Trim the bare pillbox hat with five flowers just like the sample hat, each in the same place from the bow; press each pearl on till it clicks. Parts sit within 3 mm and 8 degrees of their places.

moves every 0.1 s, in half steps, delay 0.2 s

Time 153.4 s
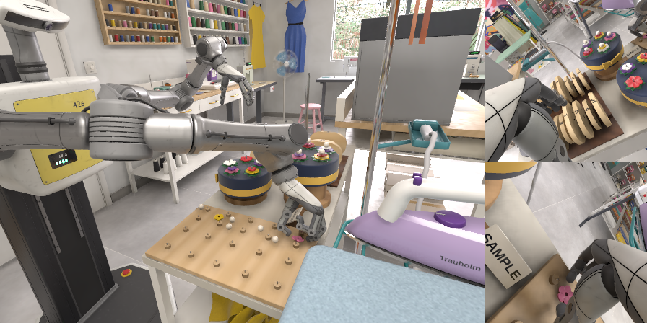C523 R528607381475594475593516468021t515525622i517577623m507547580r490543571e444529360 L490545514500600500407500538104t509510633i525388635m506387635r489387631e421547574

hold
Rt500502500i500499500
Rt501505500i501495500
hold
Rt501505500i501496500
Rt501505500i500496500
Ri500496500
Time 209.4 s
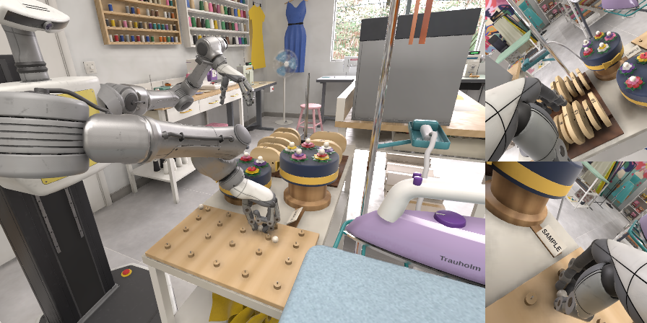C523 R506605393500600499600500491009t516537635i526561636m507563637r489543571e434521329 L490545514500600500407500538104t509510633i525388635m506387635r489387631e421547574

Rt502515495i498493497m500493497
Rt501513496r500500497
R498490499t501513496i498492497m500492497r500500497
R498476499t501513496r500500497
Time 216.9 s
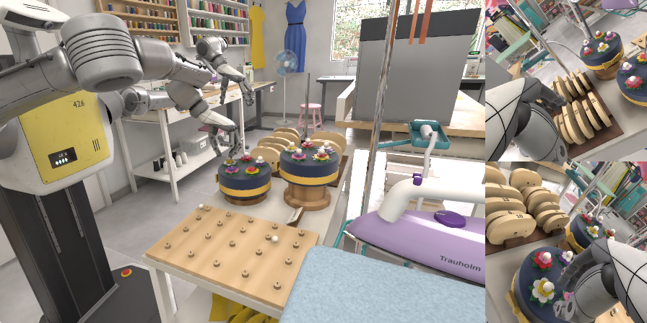C523 R484574446500600499600500498022t515532634i525570636m507569636r489543571e441498364 L490545514500600500407500538104t509510633i525388635m506387635r489387631e422547574

R540514407500486500500
R541518404500488500500
R541522404500488500500
R541522404500486500500
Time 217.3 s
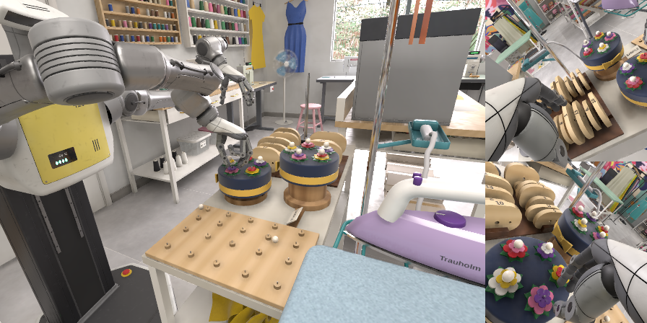C523 R492577428500600500600500508022t515532634i525570636m507569636r489543571e438502347 L490545514500600500407500538104t509510633i525388635m506387635r489387631e422547574

R541524404500486500500
R541528404500486500500
R540530406501488498500
R540532406501488498500
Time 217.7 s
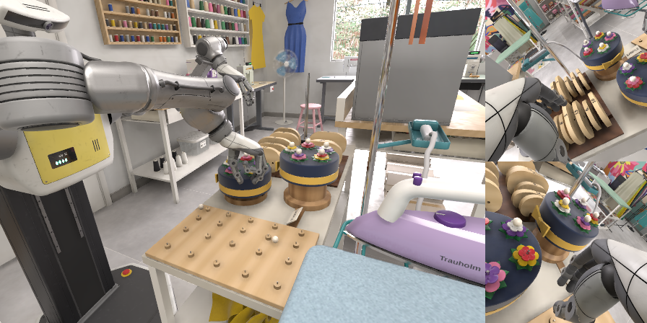C523 R501582409499600499598501518022t515532634i525570636m507569636r489543571e434509331 L490545514500600500407500538104t509510633i525388635m506387635r489387631e421547574

R540536407502486501500
R539542411502486501500
R533544422501488498500
R524542440501488498500
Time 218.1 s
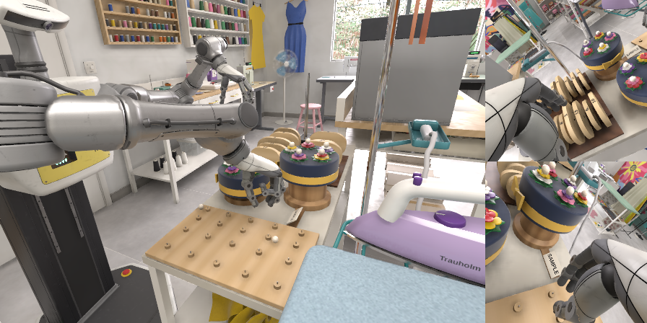C523 R510590390499600500596501527022t515532634i525570636m507569636r489543571e429518321 L490545514500600500407500538104t509510633i525388635m506387635r489387631e421547574

R515536463501490498500
R506530479501494498500
R500520492
R499512496
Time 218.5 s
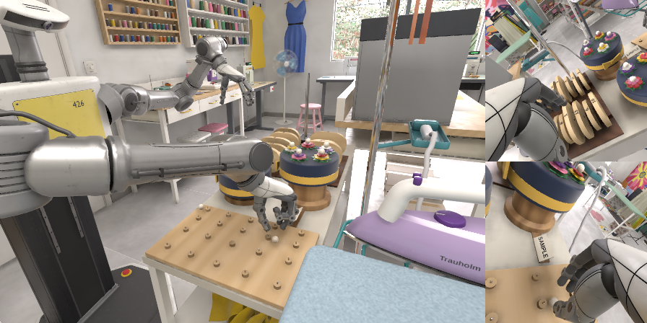C523 R514598382500600500594500534022t515532634i525570636m507569636r489543571e427526317 L490545514500600500407500537104t509510633i525388635m506387635r489387631e421547574

R498504499
R498500499500500500500
hold
hold
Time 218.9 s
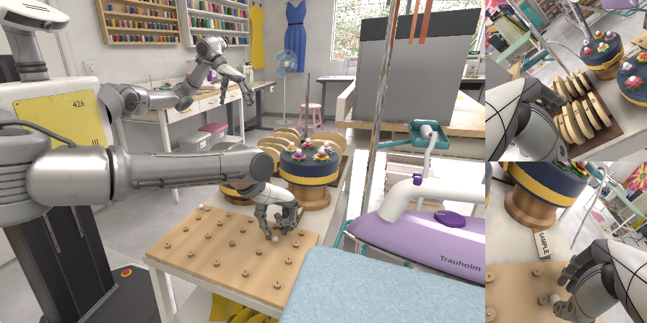C523 R515600381500600500594500534022t515532634i525570636m507569636r489543571e427528317 L490545514500600500407500537104t509510633i525388635m506387635r489387631e421547574

R496508501
R495516503
R496522501
R498522499
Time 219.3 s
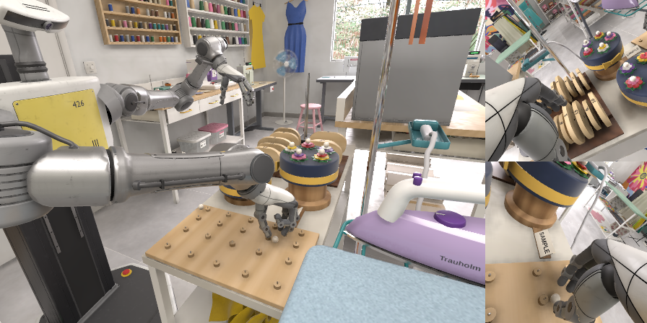C523 R514602381500600500594500534022t515532634i525570636m507569636r489543571e428529317 L490545514500600500407500538104t509510633i525388635m506387635r489387631e421547574

R496518499
R496510499
hold
hold
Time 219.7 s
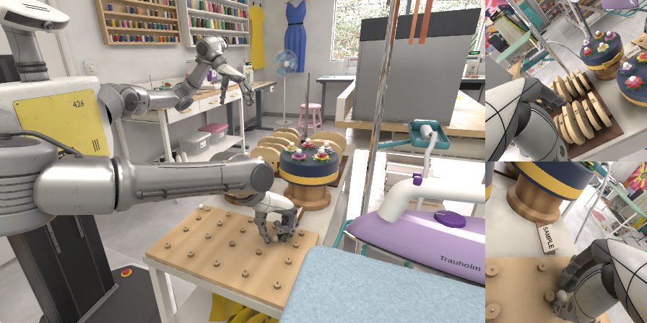C523 R514606381500600500594500534022t515532634i525570636m507569636r489543571e428531318 L490545514500600500407500538104t509510633i525388635m506387635r489387631e421547574

Rt500502500i500497500m500498500
Rt501505500i500494500m500494500
hold
Rt501504500i500493499m500494499
Rt501504500i500493499m500494499
Ri500494500m500495500
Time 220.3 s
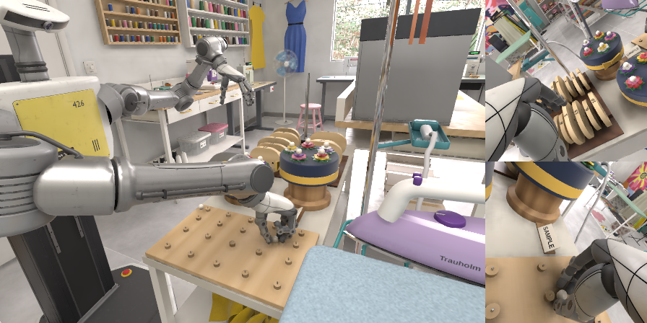C523 R514606381500600500594500534013t516536634i526565636m507564636r489543571e428531318 L490545514500600500407500537104t509510633i525388635m506387635r489387631e421547574

Rt500501500i500499500m501500500
Rt500506498i499498498m500498498
Rt501511496i499496497m500496497r500500497
Rt501513496i499494498m499494497
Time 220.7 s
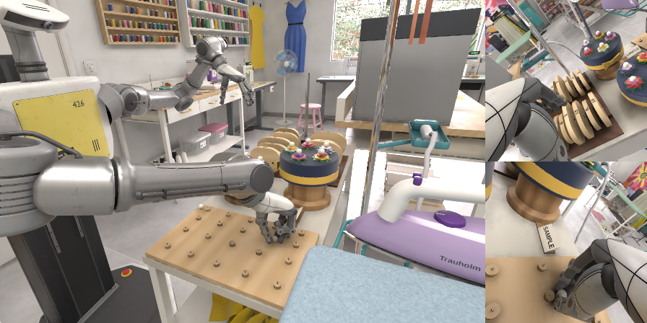C523 R514606381500600500594500534010t516536635i526562636m507562636r489543571e428531318 L490545514500600500407500538104t509510633i525388635m506387635r489387631e421547574

Rt501512496r500500497
R498488501t501511496r500500497
R498476501t501511497i498494498r500500497
R498456508500502500500t501511497r500500497
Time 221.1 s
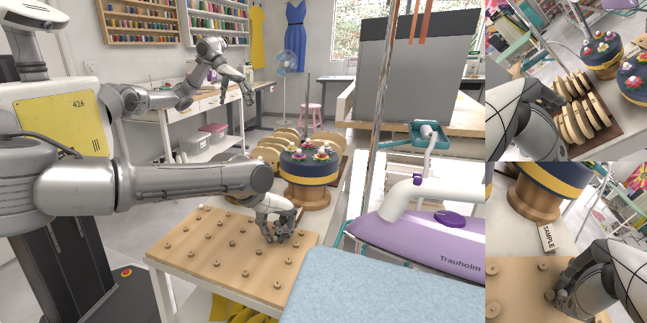C523 R514606381500600500594500534007t517538634i526561635m506562635r489543568e428531318 L490545514500600500407500538104t509510633i525388635m506387635r489387631e421547574

R494444519500506500500t501511497r500501497
R489434543500510500500t501511497r500501497
R483432566500512500500t501511497r500501497
R481434586500514500500t501511497r500501498
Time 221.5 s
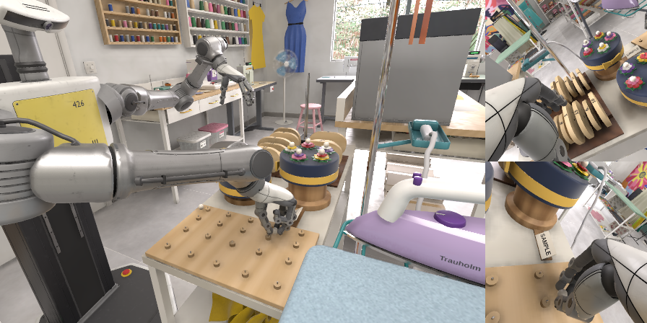C523 R514597384500600500595500531007t517539634i526562636m506562635r489544564e429523319 L490545514500600500407500537104t509510633i525388635m506387635r489387631e421547574

R479440598500514500500t500511496
R478446602500514500500t500511496r500501499
R476450603498514499500t500511496r499501499
R475456607498514499500t500511497
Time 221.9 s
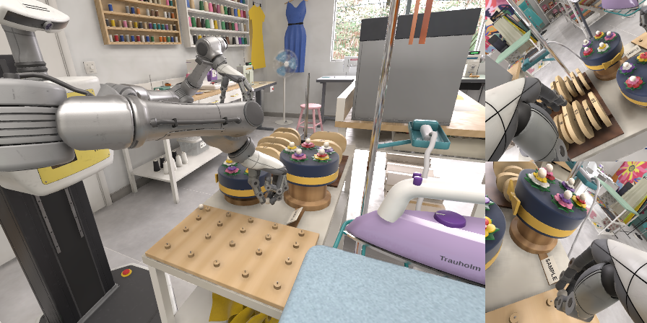C523 R510584402500600500598500522007t517539634i526562636m506562635r489545561e434512330 L490545515500600500407500537104t509510633i525388635m506387635r489387631e421547574

R477462608500516500500t500511497
R477470598500514500500t500511497
R480478582500512500500t500511497
R485490558500512500500t500511497
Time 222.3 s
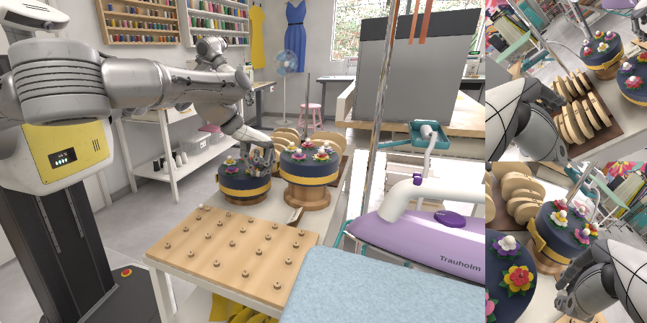C523 R505576426500600500599500510007t517539634i526562636m506562635r488546560e439505348 L490545515500600500407500537104t509510633i525388635m506387635r489387631e421547574

R491500539500510500500t500511496
R494504519t500511496
R496506507t500511496
Rt500511497
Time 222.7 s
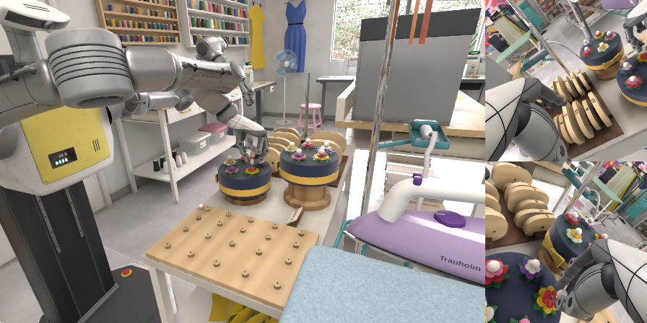C523 R503575436499600500600501504007t517539634i526562636m506562635r488546560e441503357 L490545514500600500407500538104t509510633i525388635m506387635r489387631e422547574

Rt500511497
Rt500511497
Rt500511497
R496500499t500511496
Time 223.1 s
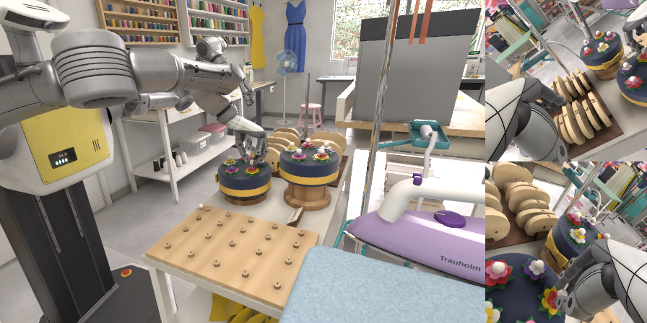C523 R503576435499600500600501504007t517539634i526562636m506562635r488546560e441504357 L490545514500600500407500538104t509510633i525388635m506387635r489387631e421547574

R496502499t499511496
R496504499t499511496
R496504499t499511497
R496506499t499511497
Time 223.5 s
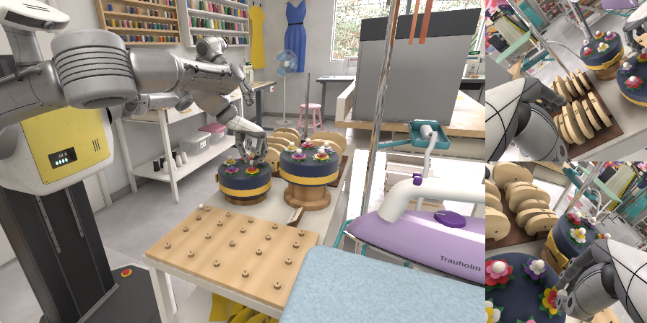C523 R503576436499600500600501504007t517539634i526562636m506562635r488546560e441504357 L490545514500600500407500537104t509510633i525388635m506387635r489387631e421547574

R496506499t499511497
R496506499t499511496
R498506499t499511496
R498506499t499511496
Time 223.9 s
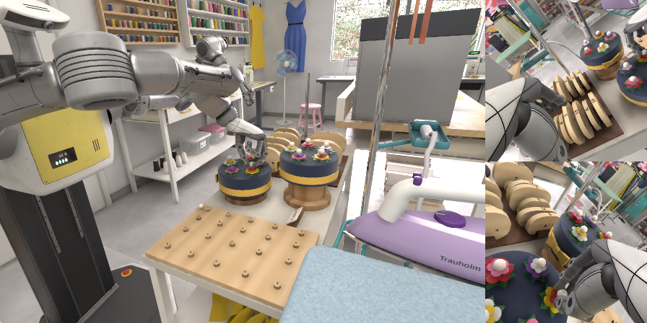C523 R503578435499600500600501504007t517539634i526562636m506562635r488546560e441505357 L490545514500600500407500537104t509510633i525388635m506387635r489387631e422547574

Rt499511497
R496500499t499511497
Rt499511497
Rt499511496
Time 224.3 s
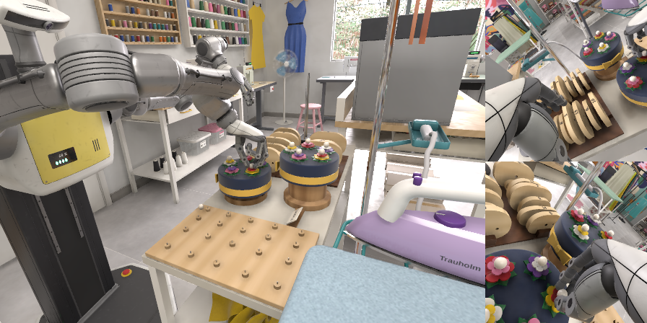C523 R503579436499600500600501504007t517538634i525562635m506561635r488546560e442505357 L490545514500600500407500538104t509510633i525388635m506387635r489387631e422547574

Rt499508497i499495498m500496498
Rt500503499i500498499m500499499
Rt500499500i500501500m500501500
hold
Rt500499500i500501500m500501500
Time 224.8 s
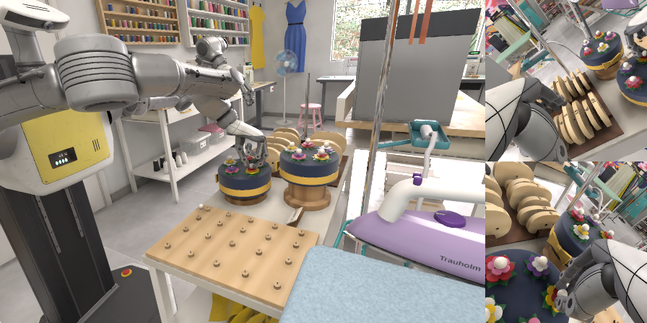C523 R503579436499600500600501504008t516538634i526562635m506562635r488546560e442505357 L490545514500600500407500537104t509510633i525388635m506387635r489387631e421547574

Rt500499500i500501500m500501500
Rt500497500i500503500m500503500
Rt499495500i499506500m500506500r500499503
Rt499497500i500505500r501498506
Rr501497507
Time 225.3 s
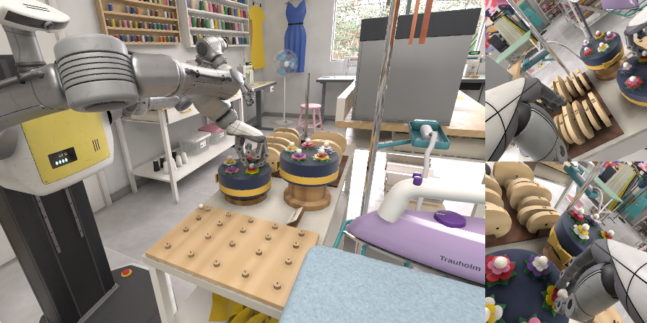C523 R502579435499600500600501504014t516535634i526565635m506565635r488546560e442505357 L490545514500600500407500538104t509510633i525388635m506387635r489387631e421547574

R496494499r500499506
R495484496r500500505
R490472493i500499500
R481472488r500500502
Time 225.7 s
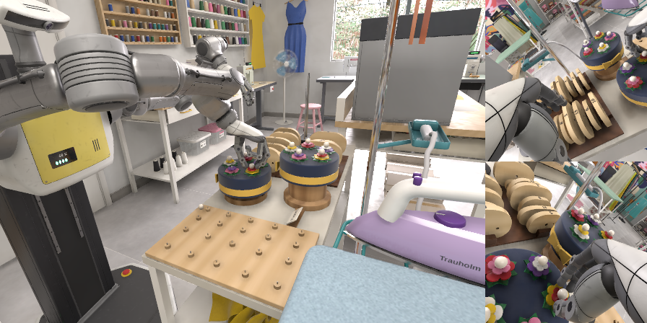C523 R502578435499600500600501504021t516533634i526569635m506569635r489544569e441505357 L490545514500600500407500538104t509510633i525388635m506387635r489387631e421547574

R475480484
R481494488
R492504493500502500500
R498510499
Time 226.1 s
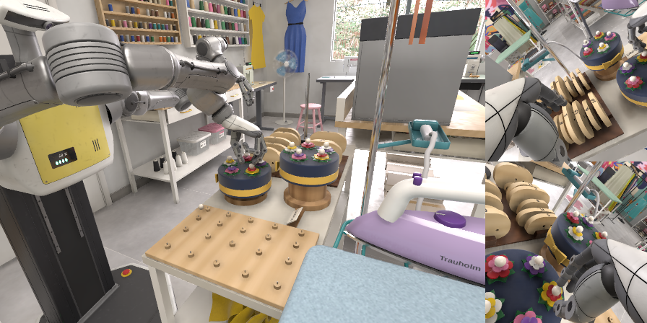C523 R499574433500600500600500504020t516533634i526568635m506569635r489544571e440501354 L490545514500600500407500538104t509510633i525388635m506387635r489387631e421547574

R498510501
R496512499i500501500
R496514499
hold
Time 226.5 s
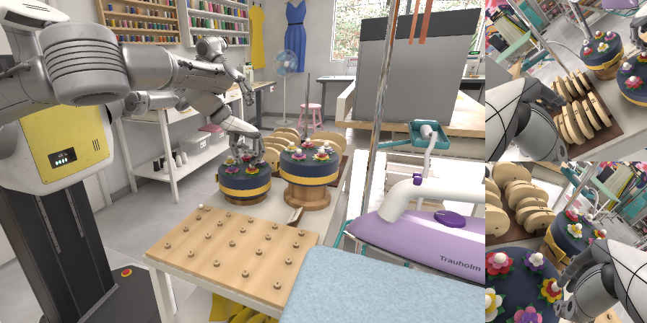C523 R499575433500600500600500503020t516533634i525567635m506569635r489544571e440502354 L490545514500600500407500538104t509510633i525388635m506387635r489387631e421547574

R496512499i500502501
R496502499
R496492499
R496492499i501503501
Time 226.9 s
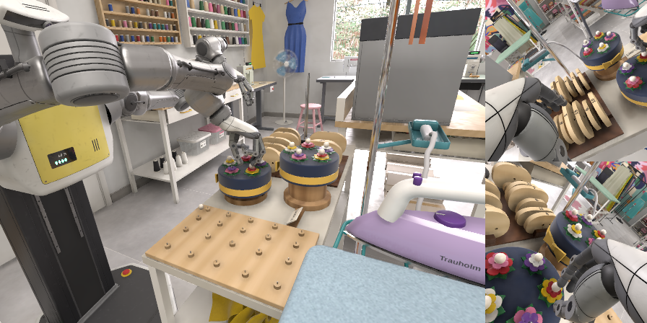C523 R499575433501600500600499503020t516533634i525567634m506569635r489544571e440502354 L490545514500600500407500538104t509510633i525388635m506387635r489387631e421547574

Ri501502501
R496496499i500499500
hold
Rt500499500i500500499m500501500
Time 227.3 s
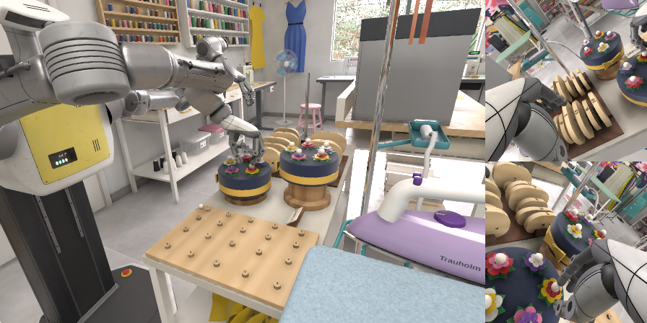C523 R499575433500600500600500503021t516533634i526570636m506569635r489544571e440501354 L490545514500600500407500537104t509510633i525388635m506387635r489387631e422547574

R496494499500496500500
R492492498500492500500i500501500
R483492495500486500500
R471494492500480500500
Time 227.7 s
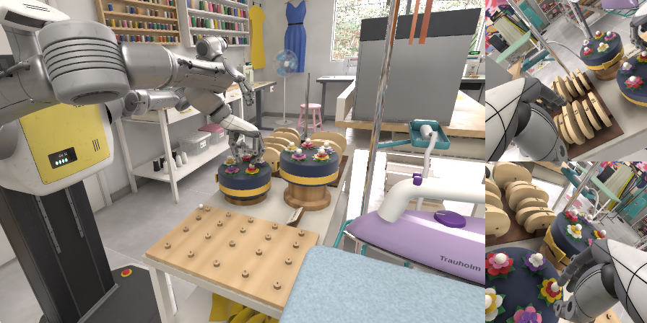C523 R499574433500600500600500505022t515532634i526570635m506570635r489544571e440501353 L490545514500600500407500538104t509510633i525388635m506387635r489387631e422547574

R456498487500472500500
R442502483500468500500
R431510480502464501500
R425520480502462501500
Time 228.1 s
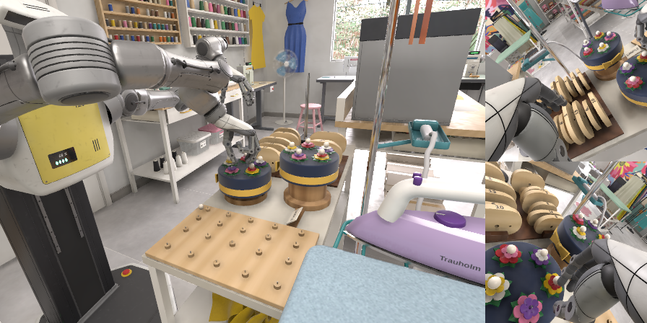C523 R492574431500600499598500520022t515532634i526570635m506570635r489544571e437501345 L490545514500600500407500538104t509510633i525388635m506387635r489387631e421547574

R421530479501460502500
R421538479499460502500
R423552477499460502500
R428562481500462500500
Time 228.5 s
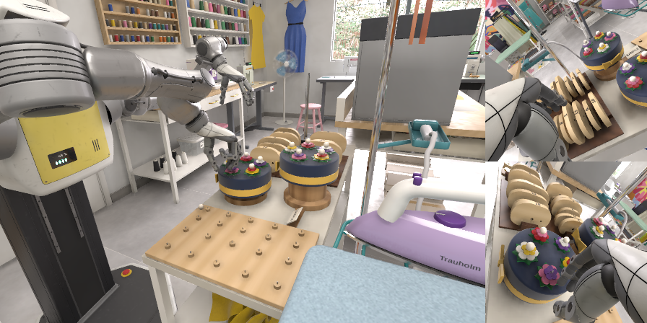C523 R477578427500600500589500546022t515532634i526570635m506570635r489544571e433504332 L490545514500600500407500538104t509510633i525388635m506387635r489387631e421547574

R442570485501466502500
R458568488501474502500
R475558493501482502500
R487544496500488500500
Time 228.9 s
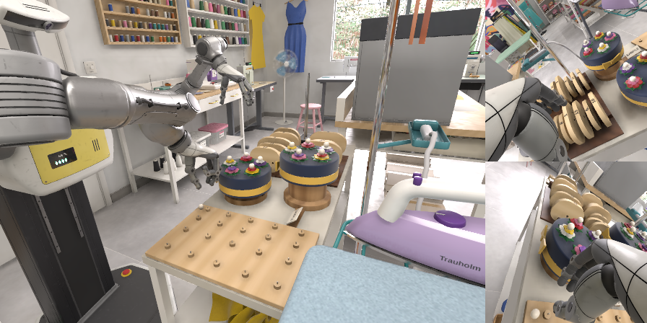C523 R465591423500600500574500567022t515532634i526570635m506570635r489544571e431513325 L490545514500600500407500538104t509510633i525388635m506387635r489387631e421547574

R494526498
R496514499
R498504499
hold
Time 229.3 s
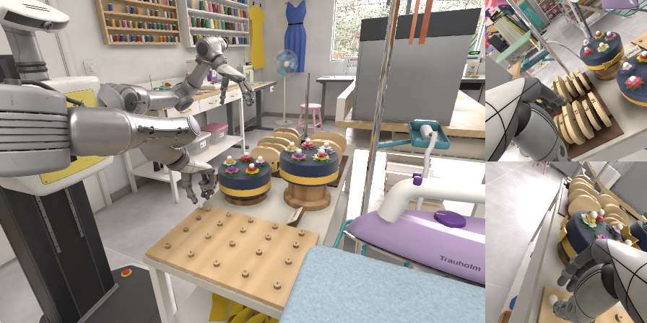C523 R463599423500600500570500572022t515532634i526570635m506570635r489544571e431518324 L490545514500600500407500537104t509510633i525388635m506387635r489387631e421547574

hold
hold
R496508501
R496518501
R496524501
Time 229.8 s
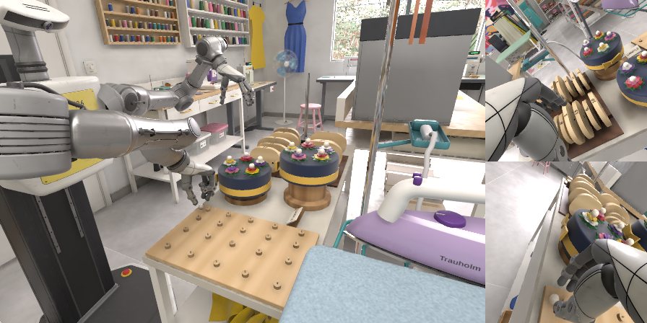C523 R463600423500600500570500572022t515532634i526570635m506570635r489544571e431519324 L490545514500600500407500538104t509510633i525388635m506387635r489387631e421547574

R496522499
R496516499
R498510499
hold
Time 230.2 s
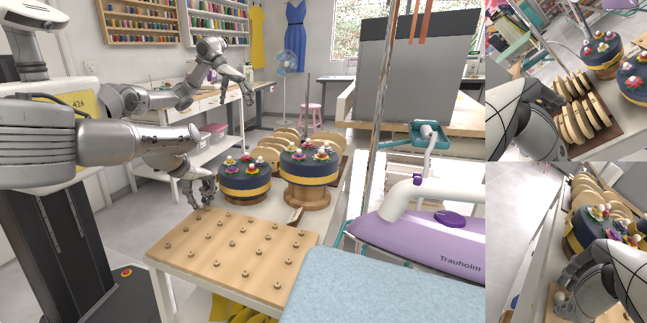C523 R462605423500600500570500572022t515532634i526570635m506570635r489544571e432522325 L490545514500600500407500538104t509510633i525388635m506387635r489387631e421547574

hold
hold
Rt500503500i500497500m500498500
Rt501505500i500495500m500496500
Ri500495500
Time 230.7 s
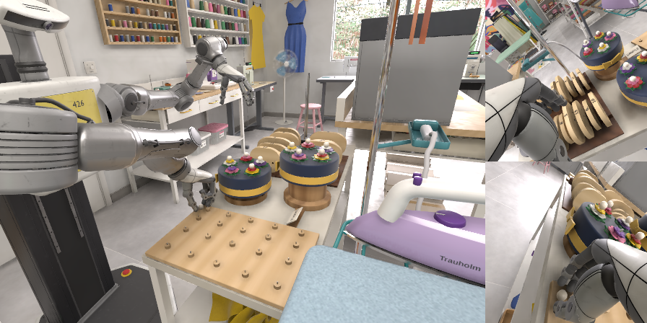C523 R462606423500600500570500572022t515532634i526570635m506570635r489544571e432523325 L490545514500600500407500538104t509510633i525388635m506387635r489387631e421547574

Rt501504500i500495500m500496500
Rt501504500i500495500m500496500
Ri500494500m500496500
R496500499t500499500i500499499m500496500
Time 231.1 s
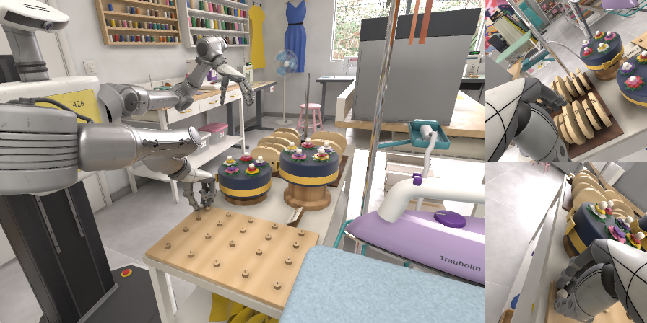C523 R462606423500600500570500572012t516537634i526564636m506565635r489544571e432523325 L490545514500600500407500538104t509510633i525388635m506387635r489387631e421547574

Rt500501500i500497499m501500500
Rt501506498i499496498m500499499
Rt501512496i499494498m500497498r500500497
Rt502515496i498493498m500495498
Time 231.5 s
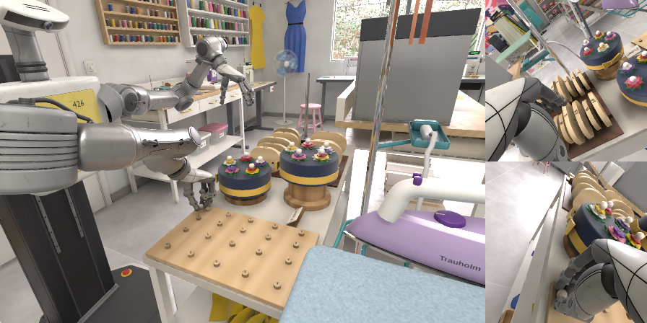C523 R462606423500600500570500572010t516537635i526562636m507563635r489544571e432523325 L490545514500600500407500537104t509510633i525388635m506387635r489387631e421547574

Rt501513496m500495498r500500497
R498494499t501512496i498493498r500500497
R498484499t501512496r500500497
R502466501500504500500t501512496r500500497
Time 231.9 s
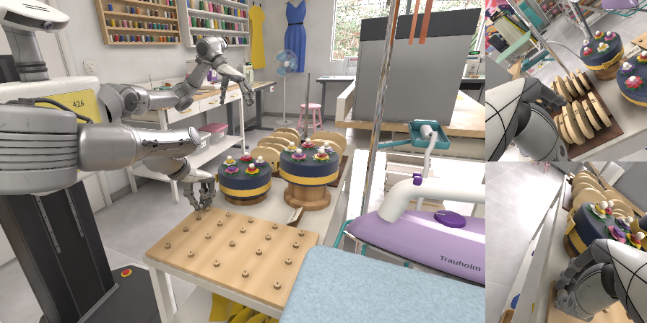C523 R462606423500600500570500572007t517539634i526561636m507563635r489544568e432523325 L490545514500600500407500538104t509510633i525388635m506387635r489387631e421547574

R505448504500510500500t501512496i499492497r500501497
R514436508500520500500t501512496r500501497
R525430516500528500500t501511496r500501497
R537430523500534500500t501512497
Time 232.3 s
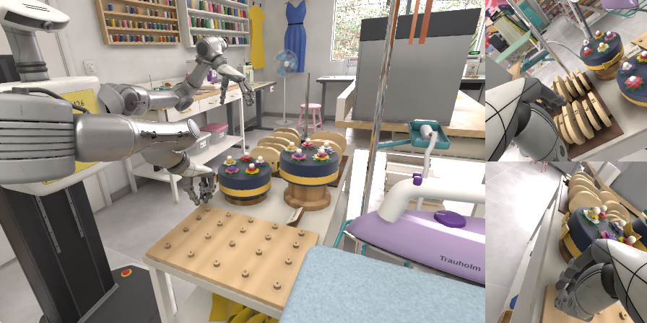C523 R463598423500600500573500568007t517539634i526561636m507563635r489544564e432517326 L490545514500600500407500537104t509510633i525388635m506387635r489387631e421547574

R546434528500538500500t501512496i498493498r500501498
R549440531500538500500t501512496
R551444532499538498500t501512496r500502499
R551452532499540498500t501511496
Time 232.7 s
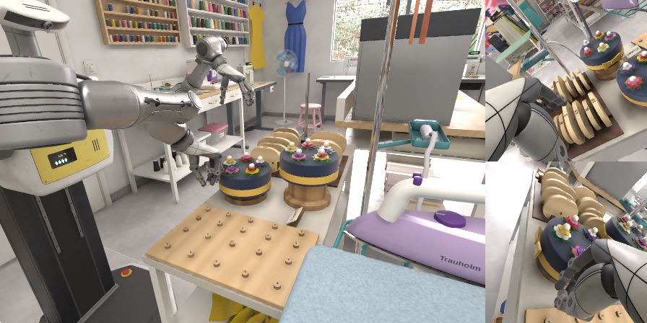C523 R471585428499600500587501548007t517539634i527561636m507563635r489545561e435509334 L490545514500600500407500537104t509510633i525388635m506387635r489387631e421547574

R549460531499540498500t501511496
R545472526501536498500t501511496
R536482521501532498500t501512496
R523490513501526498500t501512496
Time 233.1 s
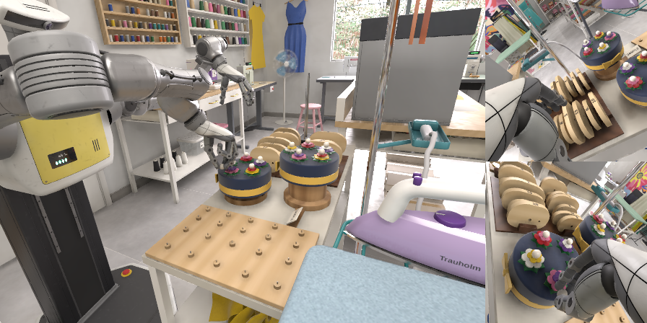C523 R482576435499600500597501523007t517539634i526561636m507563635r489547560e439503347 L490545515500600500407500537104t509510633i525388635m506387635r489387631e421547574

R512498510498518499500t501512496
R505504504498510499500t501512496
R500508500t501511496
R499506498501502498500t501511496
